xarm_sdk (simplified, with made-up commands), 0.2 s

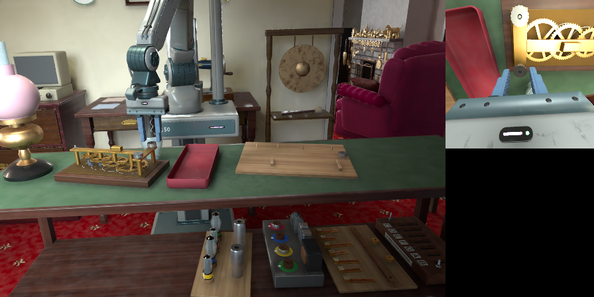R 479 -70 107, -1 -1 -100, -19 -98 1, 36. Base. Camera 1424 98 398, -94 4 -33, 5 100 -3
arm.set_servo_cartesian([479.4, -70.4, 106.9, 179.6, 0.3, -10.9])
arm.set_gripper_position(275)
base.move(0.0, 0.0, 0.0)

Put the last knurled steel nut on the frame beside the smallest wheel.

arm.set_servo_cartesian([478.1, -39.7, 126.9, 179.6, 0.3, -4.4])
arm.set_gripper_position(289)
